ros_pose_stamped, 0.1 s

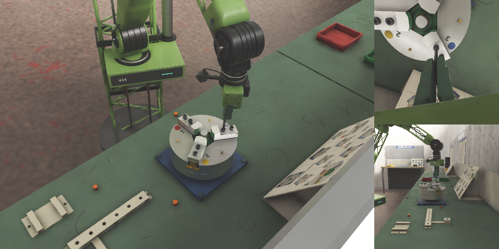R 786 186 187, 0 0 -100, -95 30 0, 5. Base. Camera 1393 -103 838, -67 19 -72, 25 97 2
pose: {position: {x: 0.7863, y: 0.1861, z: 0.1872}, orientation: {x: 0.593, y: -0.805, z: -0.001, w: 0.002}}
gripper: {position: 0.0054}
base: {forward: 0.0000, left: 0.0000, turn_left: 0.000}

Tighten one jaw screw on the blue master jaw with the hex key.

pose: {position: {x: 0.7871, y: 0.1850, z: 0.1872}, orientation: {x: 0.440, y: -0.898, z: 0.002, w: -0.002}}
gripper: {position: 0.0000}
base: {forward: 0.0001, left: -0.0001, turn_left: 0.000}
